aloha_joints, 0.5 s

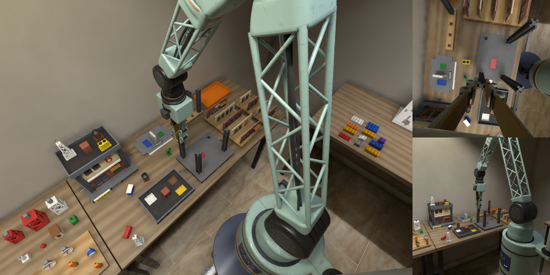R joints 80 20 127 0 34 -91, 130 -551 186, 0 0 -100, -19 98 0, 21. Torso joints 30. Base. Camera 343 -22 930, -33 -49 -80, -83 55 1
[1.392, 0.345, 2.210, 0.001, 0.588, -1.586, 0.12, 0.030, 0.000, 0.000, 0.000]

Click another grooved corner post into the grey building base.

[1.392, 0.359, 2.220, 0.001, 0.563, -1.586, 0.00, 0.030, 0.000, 0.000, 0.000]
